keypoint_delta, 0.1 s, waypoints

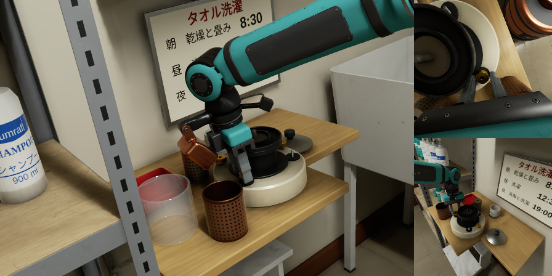R 5 443 807, 13 99 5, 36 0 -93, 31. Camera 518, -6 40 91, 99 16 0

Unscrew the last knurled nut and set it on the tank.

R512499487467501484498501554
